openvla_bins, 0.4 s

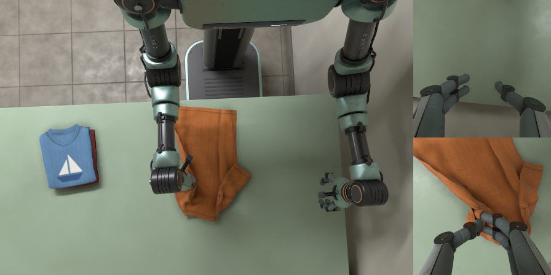R -73 137 1105, 15 9 99, 87 47 -17, 0, tips 0 -5 142, 12 6 144, -12 6 144. L 392 182 1085, -14 15 98, -5 -99 15, 44, tips 0 31 146, 12 -30 147, -12 -30 147. Base. Camera 1215, 1 -6 -100

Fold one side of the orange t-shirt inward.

138 128 136 121 128 72 0 128 129 128 128 127 128 128 127 128 128 128 128 128 128 128 89 128 128 128 128 128 128 128 128 128 128 128 128
